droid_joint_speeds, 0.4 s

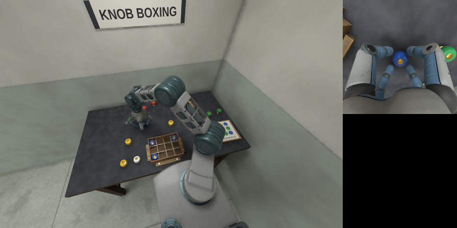R joints 35 -76 43 86 0 51 44, 536 201 40, 0 0 -100, 100 -6 0, 51, tips 0 -35 158, 36 0 157, 0 35 158, -35 0 158. Torso joints 574. Base. Camera 13 140 741, 61 -19 -77, -30 -95 0

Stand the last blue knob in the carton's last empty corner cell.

[0.00, 0.01, 0.02, 0.00, 0.00, -0.02, 0.00, 0.87, 0.000, 0.016, -0.003, -0.012, 0.000, -0.002, 0.000, -0.015, -0.003, 0.015, 0.000, -0.004, 0.000, 0.000, 0.000, 0.000]
